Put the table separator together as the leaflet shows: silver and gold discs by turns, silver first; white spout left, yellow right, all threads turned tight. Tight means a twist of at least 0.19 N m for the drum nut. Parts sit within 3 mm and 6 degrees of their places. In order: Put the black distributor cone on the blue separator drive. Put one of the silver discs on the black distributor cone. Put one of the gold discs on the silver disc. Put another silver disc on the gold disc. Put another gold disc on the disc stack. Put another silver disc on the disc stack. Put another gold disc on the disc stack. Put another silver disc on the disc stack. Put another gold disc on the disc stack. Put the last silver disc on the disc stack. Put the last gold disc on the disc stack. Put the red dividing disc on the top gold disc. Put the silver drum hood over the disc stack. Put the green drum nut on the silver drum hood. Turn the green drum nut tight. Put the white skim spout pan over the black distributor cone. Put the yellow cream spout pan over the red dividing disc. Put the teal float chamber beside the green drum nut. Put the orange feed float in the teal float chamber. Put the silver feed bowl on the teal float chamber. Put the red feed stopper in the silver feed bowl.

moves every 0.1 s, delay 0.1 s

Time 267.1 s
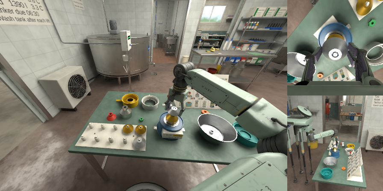C535 R545603354500600500427500568074e584557274

R499510500
R500510500
hold
R500502500
hold
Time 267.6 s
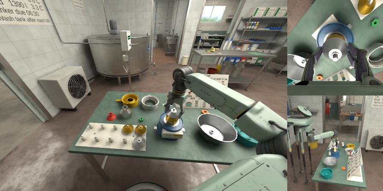C535 R545606354500600500427500569074e585559274

hold
R500511500
R500521500
R500522500
R500515500
R500508500
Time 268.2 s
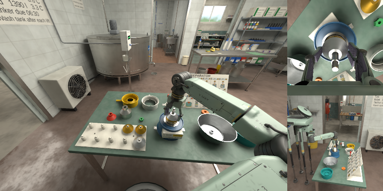C536 R545613354500600500427500569074e586562274

R500503500
hold
hold
R500501500500500500512
hold
hold
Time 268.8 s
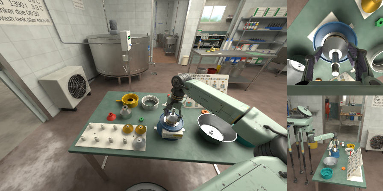C535 R545615354500600500427500569078e586563274

hold
hold
hold
R500492500
R500478500
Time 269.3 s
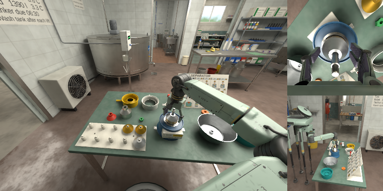C535 R545614354500600500427500569086e586562274

R493466500
R480460500
R465466499
R452481498
R444495498
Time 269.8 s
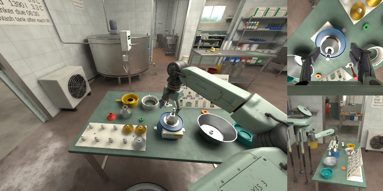C535 R532598354500600500427500569086e581553280

R442504499
R441509498
R443511498e480493529
R445514498e478494530
R446518498500499501500e477498531
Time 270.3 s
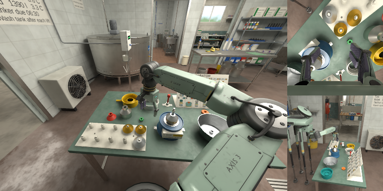C535 R502602353501600500427500569086e571549295

R447523498
R449528499
R455534499
R463542499
R474548499
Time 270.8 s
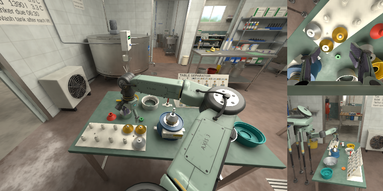C535 R477619352500600500427500568086e558553311

R485552500
R494549500
R499538500
R500525499
R500511500
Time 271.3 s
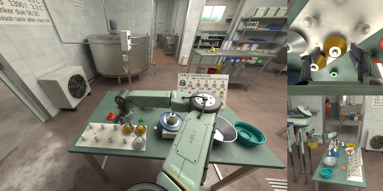C535 R473640351500600500427500568086e555563317

R501502500500500500500
hold
hold
R500500500500500500484
hold
hold
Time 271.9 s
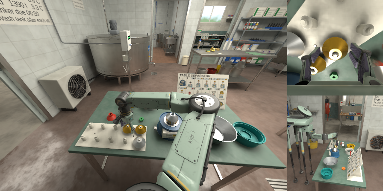C535 R473641351500600500427500568082e555563317

hold
hold
hold
R500500500500500500493
R500500500500500500504
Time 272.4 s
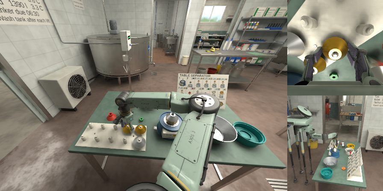C535 R473641351500600500427500568074e555563317

R500492500
R500479500
R503464500
R507453501
R516448501
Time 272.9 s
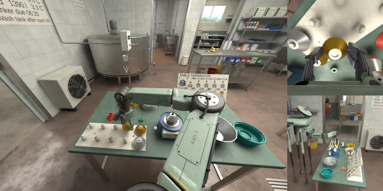C535 R474627351500600500427500568074e556557314

R525452501
R536456501
R543462501
R547469502
R550474502
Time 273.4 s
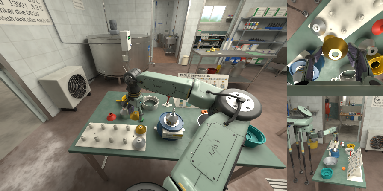C535 R493605352499600500427499568074e567549300

R553478502
R554480502
R555482502
R555485502
R555488502
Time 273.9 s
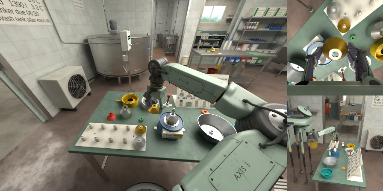C535 R521595353499600500427499568074e578550284

R557490502500501499500e512501474
R550497501
R540508501
R525517501
R511521501
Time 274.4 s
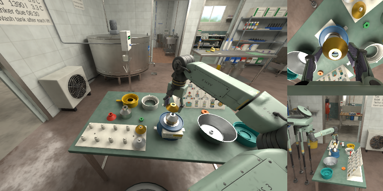C535 R544596354500600500427500569074e583554275

R502516500
R499508500
R500502500
hold
hold
R500502501
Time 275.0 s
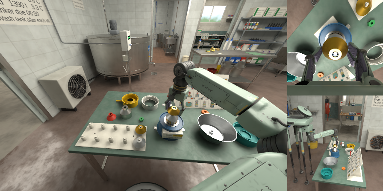C535 R545600354500600500427500569074e584556274

R501506501
R501509501
R500510500
R500510500
R500510500
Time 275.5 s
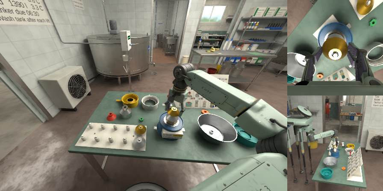C535 R545604355500600500427500568074e585558275

R500506500
hold
hold
R500509500
R500518500
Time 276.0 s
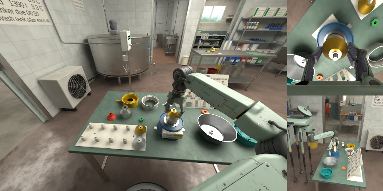C535 R545606355500600500427500569074e585559275

R500519500
R500514500
R500508500
hold
hold
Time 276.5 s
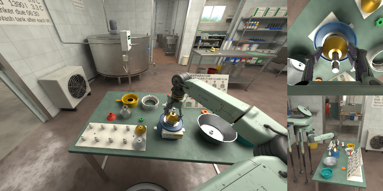C535 R545614355500600500427500569074e586563274

R500500500500500500512
hold
hold
hold
R500497500
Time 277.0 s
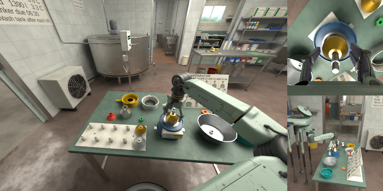C535 R545614355500600500427500569086e586563274

R500485500
R498472499
R488462494500499500500
R476462488
R463475482500498500500
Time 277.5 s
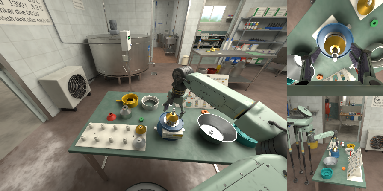C535 R542602353500600500427500568086e584555274

R454491477499498500500
R450506474499497500500
R449513474500497500500e495494507
R450518475500497501500
R452522475
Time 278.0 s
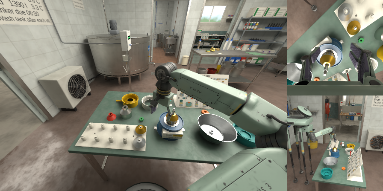C535 R518600340501600501424500565086e581551278

R456528477499498501500
R459535479499498501500
R466542483500498501500
R473548487500498501500
R483553491
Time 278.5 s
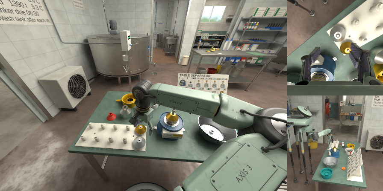C535 R499615330501600500422500562086e578553286

R492551496
R497543498
R499532499
R500517500
hold
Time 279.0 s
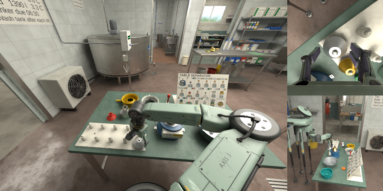C535 R494640327500600500421500561086e576563294

hold
hold
R501500500500500500484
hold
R500500500
hold
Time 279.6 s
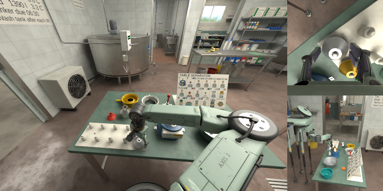C535 R494641328500600500421500561078e576563294

hold
hold
R500498500500500500493
R500487500500500500504
R500473500
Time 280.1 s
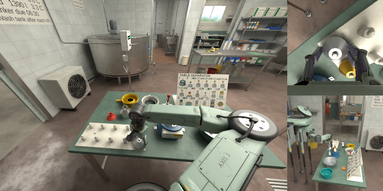C535 R494640328500600500421500561074e576563294

R502460501
R504452502
R508449504
R512448506
R520451510
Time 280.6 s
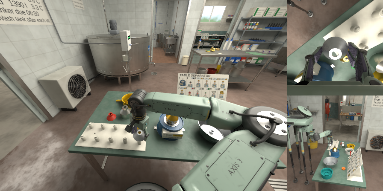C535 R495620328500600500421500561074e577554289

R526455514
R533462517
R539468520
R543476522e506498485
R545482523
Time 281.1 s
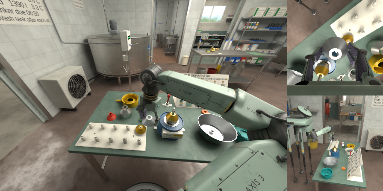C535 R512596337499600500421499561074e580550278

R548487524
R548491524
R548495525500501499500
R545500524
R536509519
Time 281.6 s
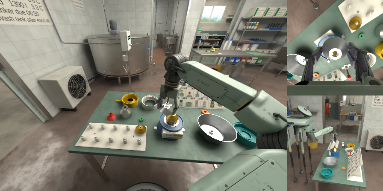C535 R534591349499600499421500562074e582552276

R525518513
R512522507
R503520502
R500512500
hold
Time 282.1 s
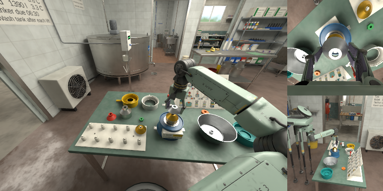C535 R545600354500600499421500562074e584558276

R500501500
hold
R500500500
hold
R500501500
R501504500
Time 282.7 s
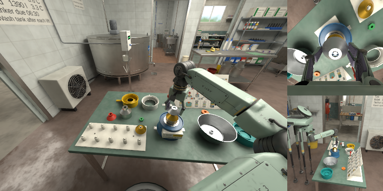C535 R545600354500600500421500562074e584558276

R501507501
R500509501
R500510500
R500511499
R500509500
